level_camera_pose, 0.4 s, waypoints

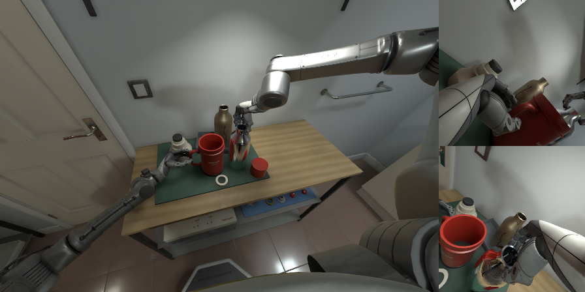R 98 395 492, 0 100 0, -40 0 92, 48, tips 13 18 134, 25 82 136, 6 82 136, -11 83 131. L -142 535 447, 98 0 20, 20 0 -98, 30, tips 15 -28 134, 25 -73 135, 7 -74 135, -11 -74 131. Base. Head -11 46. Camera 1499, 0 72 70, 100 0 0
R524599373500600500460500592048t500500500i500500500m500500500r500500500 L464634362598500520520500402030t500500500i500500500m500500500r500500500 B500500500 E500500

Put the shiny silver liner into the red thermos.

R524599373500600500460500592029i500497500m500492500r500492500 L465634362598500520520500402030
